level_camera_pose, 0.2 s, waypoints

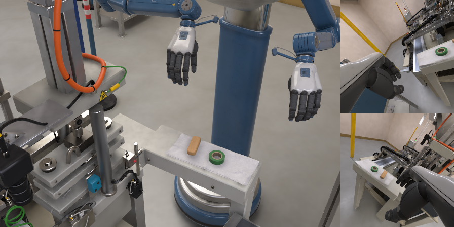R 73 896 1369, 8 98 -17, -36 -14 -92, 108, tips 22 2 177, 30 131 178, 5 131 178, -18 132 173, -39 134 152. L 465 934 1149, -4 98 -20, 16 21 97, 24, tips 21 -43 177, 30 -89 178, 6 -89 178, -18 -90 173, -39 -92 155. Camera 1087, 0 63 78, 100 1 0
R518724592508598483464486408108t500500500i500500500m500500500r500500500l500500500 L616733537496598480516521597024t500500500i500500500m500500500r500500500l500500500

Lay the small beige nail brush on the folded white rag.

done
